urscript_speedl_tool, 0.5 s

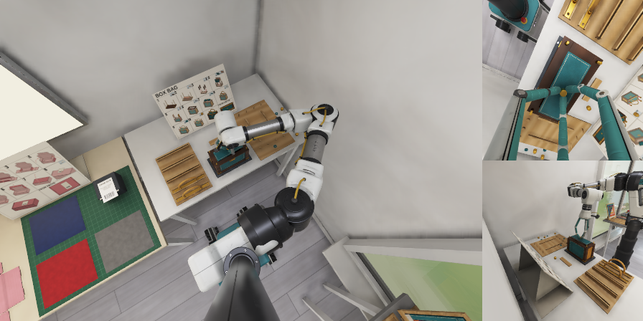R -70 976 442, -3 100 8, -48 -8 87, 10, tips 0 -10 200, 11 7 201, -9 7 200. Base. Camera 1132, 0 93 36, 100 0 0

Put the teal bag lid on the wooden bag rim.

speedl(in_tool([-0.002, -0.002, 0.014, 0.00, 0.00, 0.00]), a=5)
rq_move(255)
set_thumb([0.000, 0.000, 0.000])
set_index([0.000, 0.000, 0.000])
set_middle([0.000, 0.000, 0.000])
set_base([0.000, 0.000, 0.000])
